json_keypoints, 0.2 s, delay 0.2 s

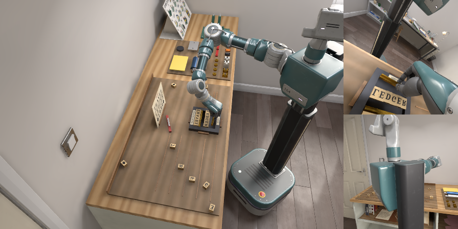R 362 -234 934, -1 0 -100, -60 80 1, 0, tips 15 40 124, 16 55 125, 6 43 69, -10 41 61, -22 40 56. Base. Camera 1071 435 2030, -36 -55 -75, -83 56 -2
{"arm": {"points": [364.1, -234.7, 1053.9, 368.4, -242.3, 933.9, 356.5, -226.3, 934.1], "thumb": [15.3, 40.3, 124.4], "index": [16.2, 54.7, 125.3], "middle": [6.1, 43.5, 68.8], "ring": [-10.2, 40.9, 61.3], "little": [-21.8, 40.3, 55.5]}, "base": [0.0, 0.0, 0.000]}

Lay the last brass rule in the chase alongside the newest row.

{"arm": {"points": [365.0, -250.9, 1042.3, 372.9, -243.7, 922.4, 360.2, -228.3, 924.1], "thumb": [15.0, 44.3, 122.4], "index": [16.6, 51.1, 123.9], "middle": [6.0, 43.3, 68.9], "ring": [-10.3, 40.6, 61.9], "little": [-21.4, 40.3, 55.5]}, "base": [0.1, 0.0, 0.000]}
